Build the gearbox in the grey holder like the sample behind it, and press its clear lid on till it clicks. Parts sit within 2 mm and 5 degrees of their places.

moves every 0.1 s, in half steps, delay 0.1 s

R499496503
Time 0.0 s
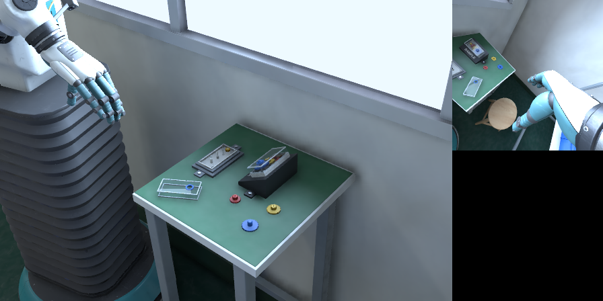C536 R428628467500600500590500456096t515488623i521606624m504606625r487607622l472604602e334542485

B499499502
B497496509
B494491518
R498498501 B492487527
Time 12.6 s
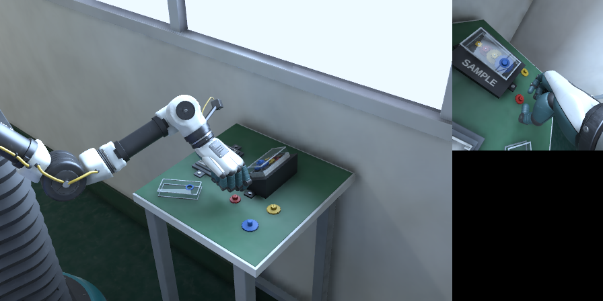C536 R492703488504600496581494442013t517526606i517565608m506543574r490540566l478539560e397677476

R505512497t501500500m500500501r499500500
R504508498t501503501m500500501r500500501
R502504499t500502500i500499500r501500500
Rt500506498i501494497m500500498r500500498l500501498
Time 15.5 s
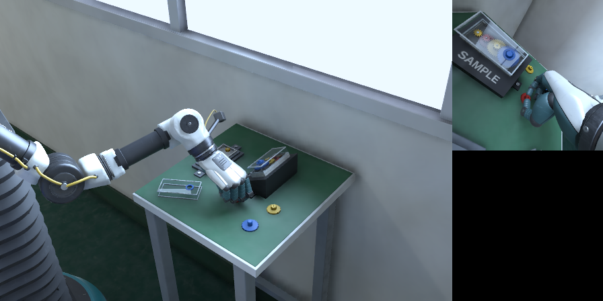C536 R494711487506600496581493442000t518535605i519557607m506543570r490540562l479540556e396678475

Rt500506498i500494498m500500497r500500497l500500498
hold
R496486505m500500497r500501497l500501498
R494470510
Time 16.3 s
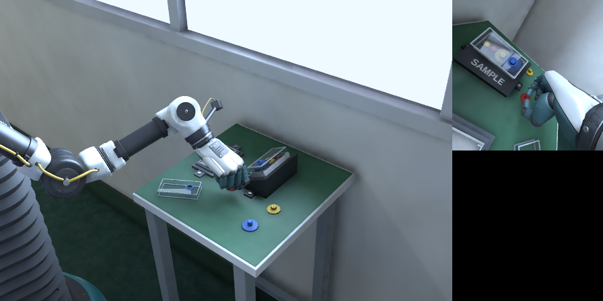C536 R492704494506600496581493442000t517535606i518556608m507544564r490541557l478541552e396677481

R477476599m500501499r499502499
R482484601
R485492593
R487498585
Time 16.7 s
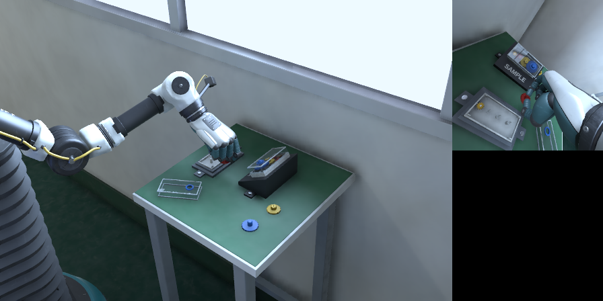C536 R487700515506600496581493442001t517535606i518556608m507545562r490543556l478542550e394673497

R487506568
R490514549
R493514529
R497506511
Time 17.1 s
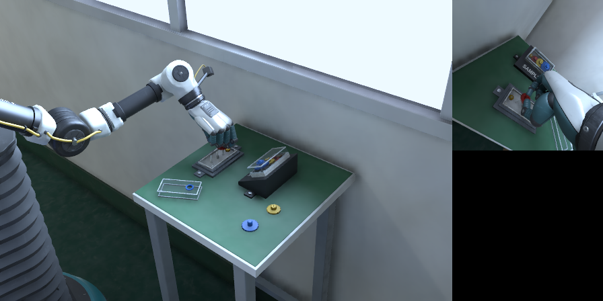C536 R485702530506600496581493442001t517535606i518556608m507545562r490543556l478542550e393668507

hold
hold
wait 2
R499498498
R501500497
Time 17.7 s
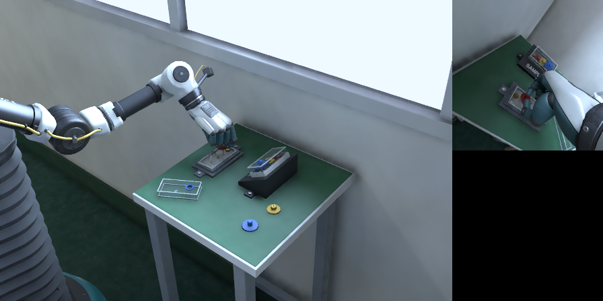C536 R485703531506600496581493442001t517535606i518556608m507545562r490543556l478542550e393667508

R500504500
R498506501
R497506499
R497508499
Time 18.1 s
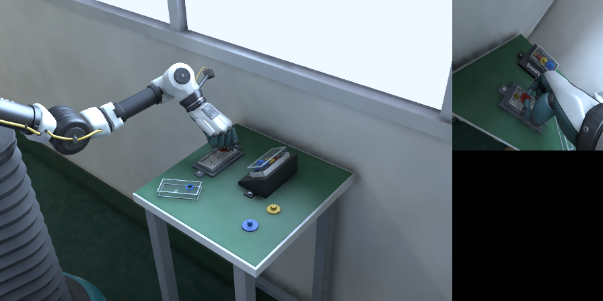C536 R486704531506600496581493442001t517535606i518556608m507545562r490543556l478542550e393667508

R497510499
R497496499t502505498
hold
hold
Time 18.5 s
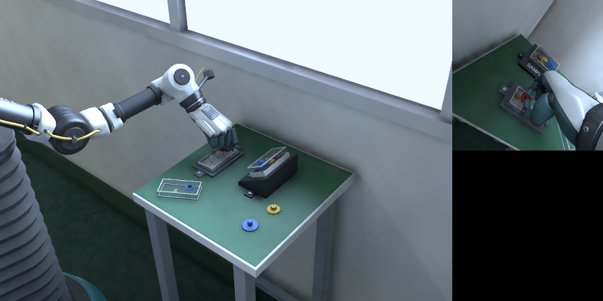C536 R486704531506600497581493442001t518535606i519556608m507545562r490543556l478542550e393667507

hold
hold
hold
hold
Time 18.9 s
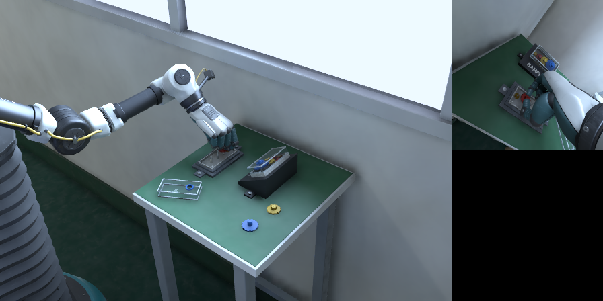C536 R486705531506600496581493442001t519534606i519556608m507545562r490543556l478542550e393667507

hold
R498498501
R498502501
R498504501
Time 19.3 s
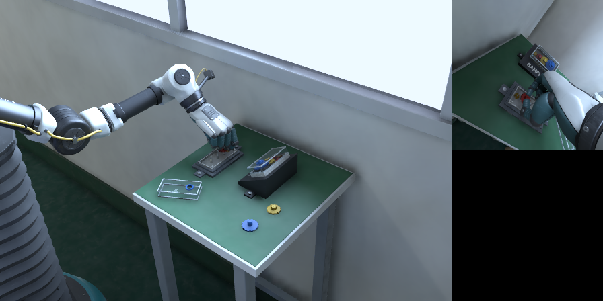C536 R486705531506600496581493442001t519534606i519556608m507545562r490543556l478542550e393667507

R498506501
R498506501
R496506502
R498504501
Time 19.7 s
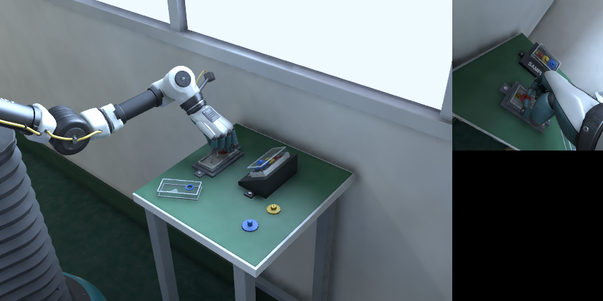C536 R486706531506600496581493442001t519534606i519556608m507545562r490543556l478542550e393667507

hold
R498498501
hold
hold
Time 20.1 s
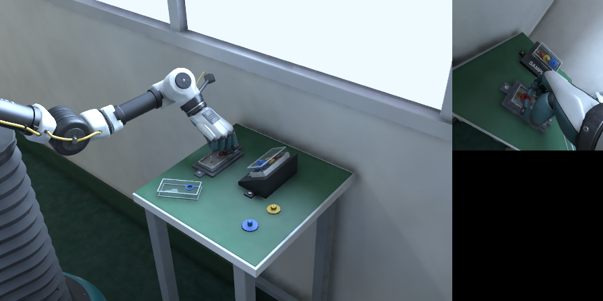C536 R486707531506600496581493442001t519534606i519556608m507545562r490543556l478542550e393668507

Rt500504499i501496498
R496494502t500501500i500499500
Rt500498500i500502500
R497492499t501496501i500504500
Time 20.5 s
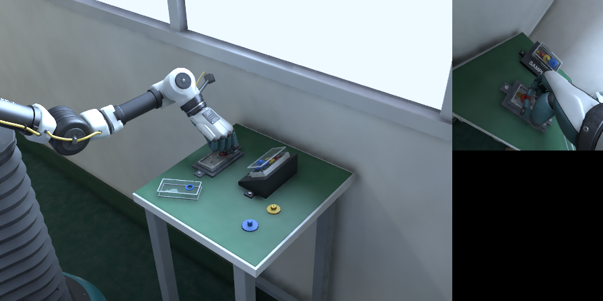C536 R486707531506600496581493442001t518534606i519556608m507545562r490543556l478542550e393668507

R497494499t500493501i499508499m500499502r500499501l500499501
Rt500495501m500499506r500499502l501497503
Rt499499499r500498506l500499504
Ri500501500m500500506r500499504l501498504
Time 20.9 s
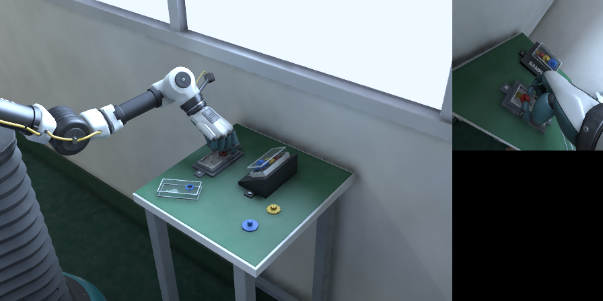C536 R486707531506600496581493442011t518528607i518564608m507544565r490542557l478541552e393668507

R497492499m500500506r501497504l501499505
R498476496t500501500i500499500r500499505
R500460488m500499504l500501503
R506452460r500501503l500500502
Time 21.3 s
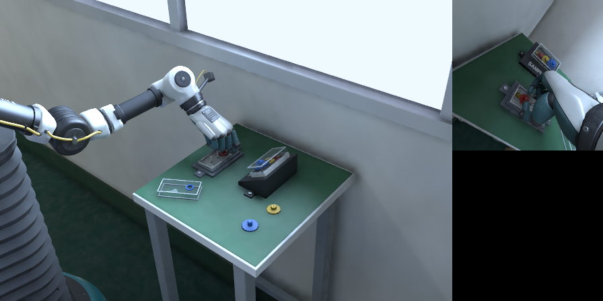C536 R486705531506600496581493442010t518529606i518565608m507544572r490539563l479539557e393668507

R511452428
R516462409500494500500
R522474403500488500500
R528486401498484501500
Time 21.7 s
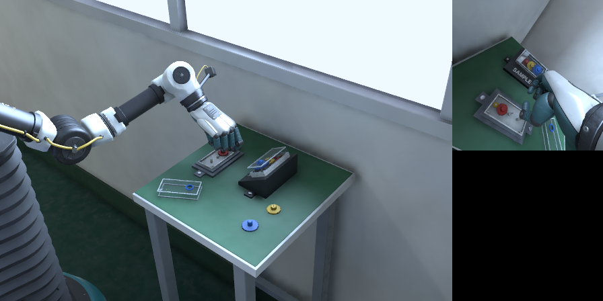C536 R488697518506600497582493443009t518530606i518564608m507543574r490540566l479539559e395671499

R533494402498482501500
R540502407500482500500
R547510411500482500500
R555518417500482500500
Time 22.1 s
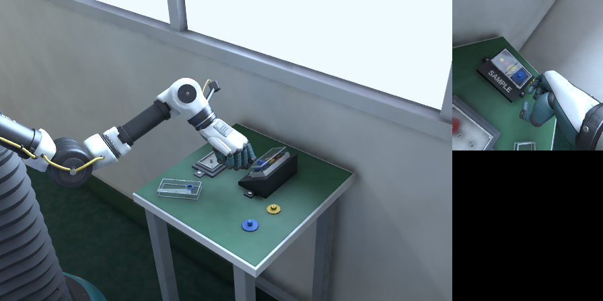C536 R496696497506600497589494454009t518530606i518564608m507543574r490540566l479539559e400674482

R561524428500484500500
R562526443499490498500
R557526458
R545524473
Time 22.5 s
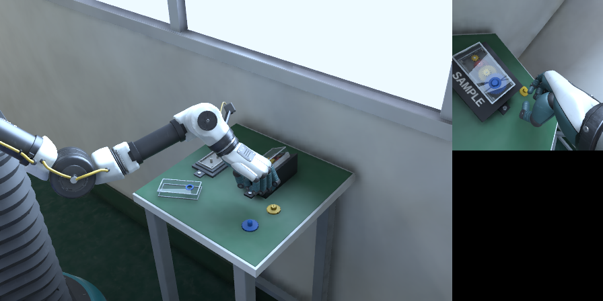C536 R509701481505600497593494465009t518530606i518564608m507543574r490540566l479539559e406670470

R531518485
R515510494
hold
hold
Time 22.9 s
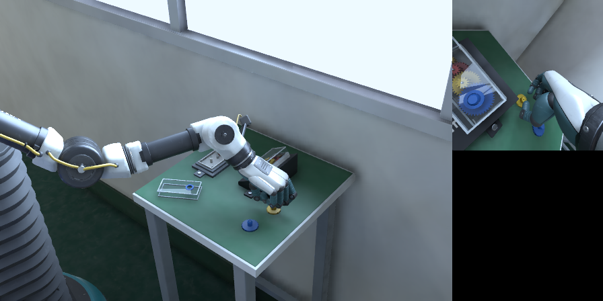C536 R517706477506600497593494465009t518530606i518564608m507543574r490540566l479539559e411664472

hold
R498502501
R498510501
R497514499
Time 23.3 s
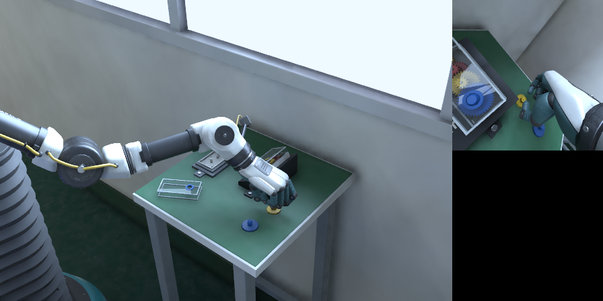C536 R517707477506600497593493465009t518530606i518564608m507543574r490540566l479539559e411664472

R496514500
R496510500
R498506501
R498500501
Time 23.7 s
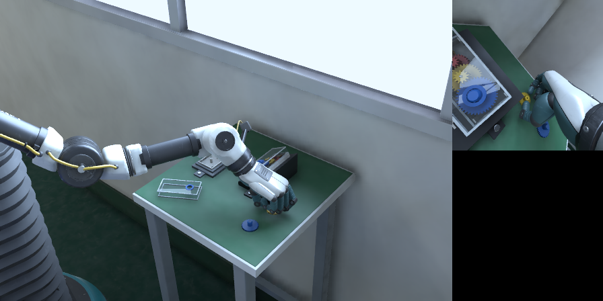C536 R517711477506600497593494465009t518530606i518564608m507543574r490540566l479539559e411665472

hold
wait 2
Rt500505500i501495500
hold
Ri501495500
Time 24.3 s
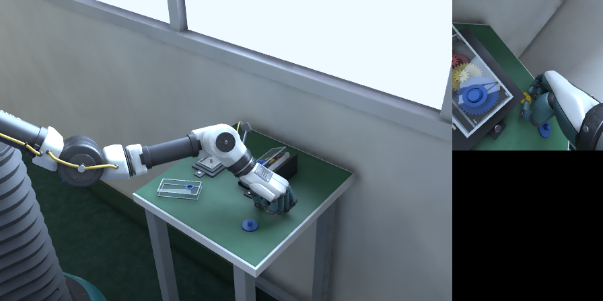C536 R517711477506600497593493465008t518531606i518563608m507543574r490540566l479539559e411665472

Ri501495500
Rt500501500i500495500
Rt500497499i500499499
Rt500500498i500498498m500500499r500500499l500501499
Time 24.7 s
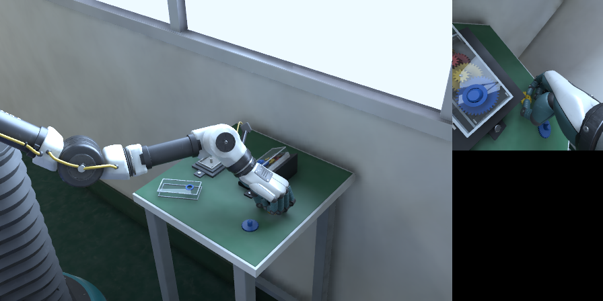C536 R517711477506600497593493465001t518534607i519557609m507543574r490540566l479539559e411665472

Rt501504497i501497497m500500497r500500497l501501498
Rt501506498i501496498l501501497
Ri501495498m500500497r500500497
Rt500505498m500500497r500500497l500500498
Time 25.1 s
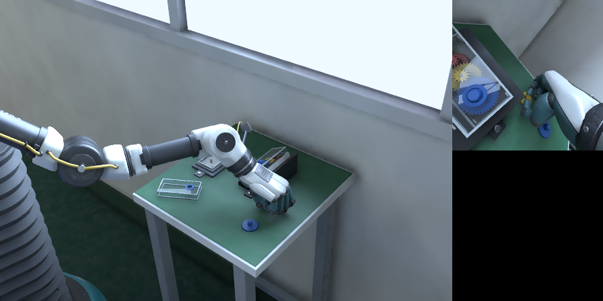C536 R517711477506600497593493465000t518534605i519557607m507543572r490540563l479540557e411665472

Ri500494498m500500497r500500497l500500498
Rt500506498m500500497r500500497l500500498
R494484501i501494497m500500497r500500497l500501498
R488466502
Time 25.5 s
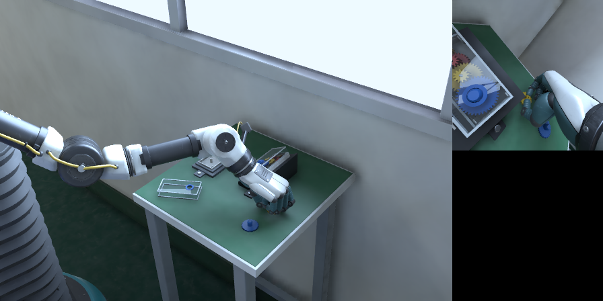C536 R517711477506600497593494465000t517535606i519556608m507543568r490540560l479540554e411665472

R471450509m500500497r500501498l500501498
R448444522
R431448540
R427460558501498502500m500501498r499501499l500501499
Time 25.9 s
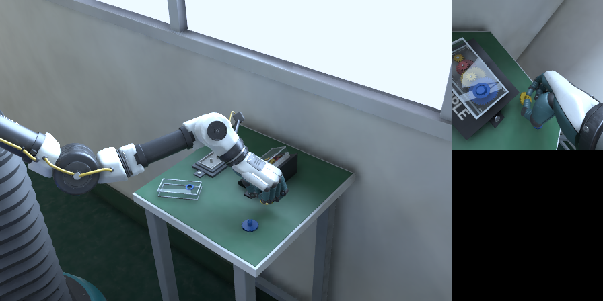C536 R511703479506600497593493465000t517535606i519556608m507543565r491541558l478541552e407669469

R431472570
R437482580
R442490586m500501499r500501499l500500499
R448496588
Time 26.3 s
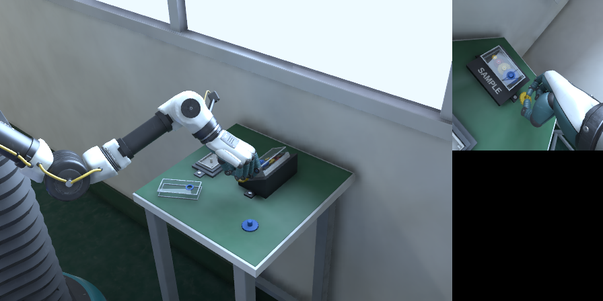C536 R497697493506600498594494465000t517535606i519556608m507544563r490542557l478542552e399676475

R453500589
R459502591
R464504588
R470506578
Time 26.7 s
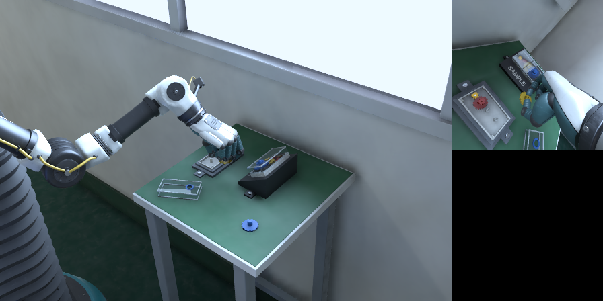C536 R487697512506600498594494465001t517535606i519556608m507545562r490542556l478542551e392677490

R476512561
R483518544
R489514526
R495504512
